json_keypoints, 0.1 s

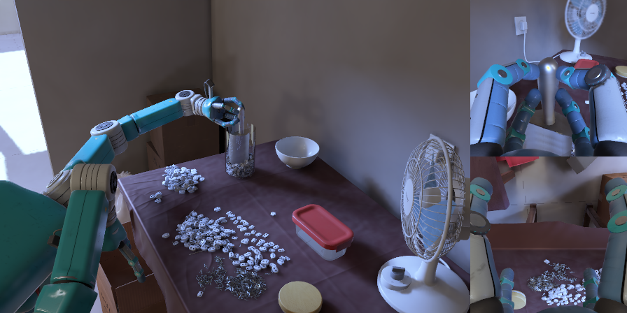R 349 65 162, 0 0 -100, 0 100 0, 126, tips 0 -73 123, 72 0 123, 0 72 123, -72 0 123. L 405 749 212, 96 -29 7, -25 -64 72, 24, tips 0 18 122, 21 0 123, 0 -19 123, -18 0 122. Camera 812 -530 849, -27 82 -51, 95 31 1
{"right": {"points": [349.3, 64.6, 281.7, 349.0, -8.4, 161.6, 349.0, 137.7, 161.7], "thumb": [0.0, -72.5, 123.2], "index": [72.4, 0.0, 123.3], "middle": [0.0, 72.4, 123.3], "ring": [-72.4, 0.0, 123.3]}, "left": {"points": [290.0, 783.1, 202.8, 399.2, 734.8, 227.5, 410.1, 762.9, 196.0], "thumb": [0.0, 18.0, 122.3], "index": [20.6, 0.0, 122.6], "middle": [0.0, -19.0, 122.9], "ring": [-18.3, 0.0, 122.4]}}

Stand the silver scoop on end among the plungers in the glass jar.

{"right": {"points": [349.6, 64.8, 281.5, 349.3, -8.2, 161.5, 349.3, 137.9, 161.6]}, "left": {"points": [289.3, 783.7, 198.3, 400.5, 740.3, 217.1, 407.5, 758.8, 196.3], "thumb": [1.0, 0.0, 112.3], "index": [-12.4, -1.0, 99.6], "middle": [4.0, 12.0, 101.9], "ring": [6.7, -2.0, 107.4]}}
